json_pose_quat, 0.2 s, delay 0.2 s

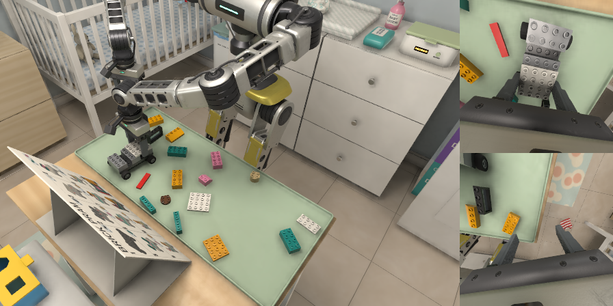R 350 -245 113, 0 0 -100, 50 -87 0, 76. L 459 -51 62, 1 0 -100, 2 -100 0, 63. Base. Camera 789 657 787, -52 -48 -71, -71 71 4
{"right": {"position": [0.350, -0.245, 0.113], "rotation": [0.002, 0.966, 0.257, 0.001], "gripper": 0.076}, "left": {"position": [0.459, -0.051, 0.062], "rotation": [0.001, 1.000, 0.010, 0.003], "gripper": 0.063}, "base": [0.000, 0.000, 0.000]}

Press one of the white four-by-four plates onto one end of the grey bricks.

{"left": {"position": [0.459, -0.051, 0.061], "rotation": [-0.002, 1.000, 0.015, 0.000], "gripper": 0.073}}
